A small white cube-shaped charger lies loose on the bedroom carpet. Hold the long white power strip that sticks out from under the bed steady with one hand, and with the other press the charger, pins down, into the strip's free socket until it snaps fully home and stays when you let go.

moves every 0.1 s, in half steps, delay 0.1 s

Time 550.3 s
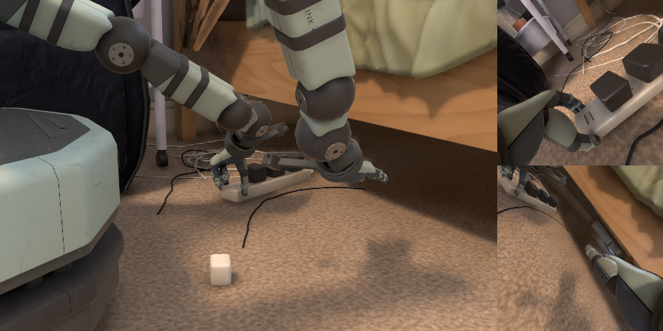C515 R537571452513597520551476582023t546587562i522618585m504629586r485622582e503469391 L491585534514598515575500434045t512491605i520434605m505433605r491464547e446508479

L499496499t500500499i500499500
Lt501500500i500499500m500499499
Lt501501500i500499500m500499500
L500492500t501505500i500495500m500495500
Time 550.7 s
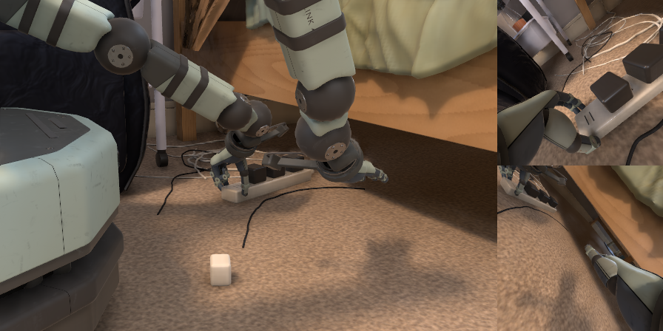C515 R537571452513597520551476582023t546587562i522618585m504629586r485622582e503469391 L491585534513598515575500434049t512493604i520432605m505431605r491464547e446508479

L499486501501500499500t500506500i500492500m500492500r500501504
L497470500t500508500i500490500m500490500r500502505
L497452497t500509500i500490500m500489500r500502506
L503444486500504500500t501506500m500493500r500501504
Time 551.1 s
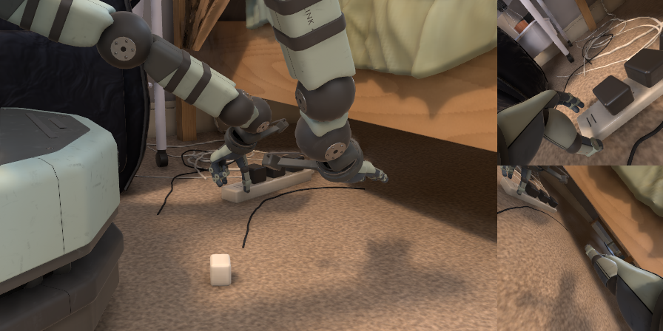C515 R537571452513597520551476582023t546587562i522618585m504629586r485622582e503469391 L491581534514598516575500434066t512500604i520422605m506422605r491465551e449501478

L511450468500512500500m500497500r500500503
L521462444500524500500r500500502
L533480422500534500500
L539492410501540499500
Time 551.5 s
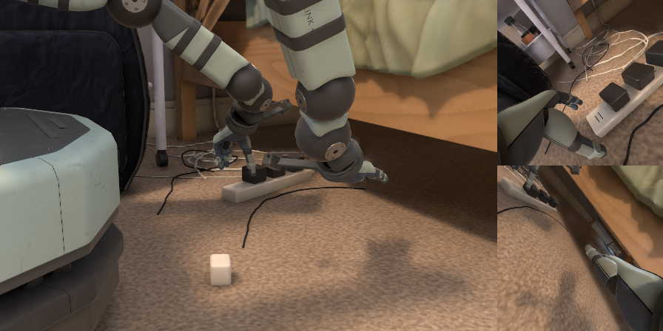C515 R537571452513597520551476582023t546587562i522618585m504629586r485622582e503469391 L494572527516598514568500427075t513505604i521417605m506417605r491466555e453488475

L540498403501544499500
L540498403500544500500e506490469
L542498405500542500500e502508484
L540498406500542500500e500512489
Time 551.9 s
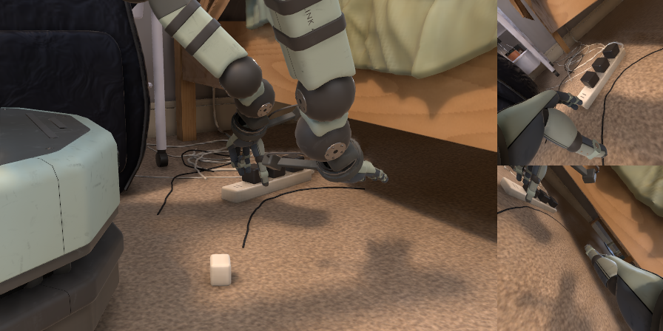C515 R537571452513597520551476582023t546587562i522618585m504629586r485622582e503469391 L504571504520598508538500407075t513505604i521417605m506417605r491466555e455481466

L539498408500544500500e497508489
L529498417499548499500e500494506
L514498431499556499500e498478530
L501498446499564499500e492470558
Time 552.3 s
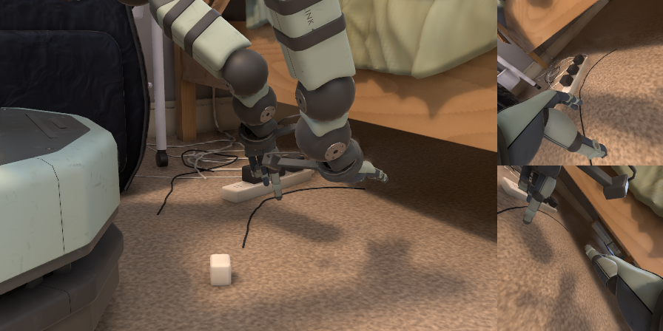C515 R537571452513597520551476582023t546587562i522618585m504629586r485622582e503469391 L511571486522598502509500400075t513505604i520417605m506417605r491466555e455481465

L491496456496570498500
L484496463496574498500
L481498466496576498500
L480500467494574500500
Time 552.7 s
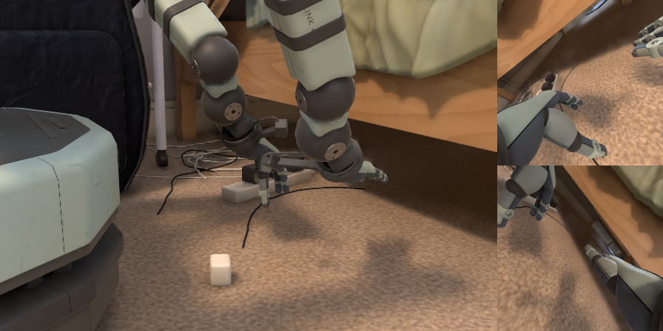C515 R537571452513597520551476582023t546587562i522618585m504629586r485622582e503469391 L509571476520597489458499409075t513505604i520417605m506417605r491466555e452472477

L480500467494574500500
L481498466497574500500
L481500466497574500500
L480500464496576501500
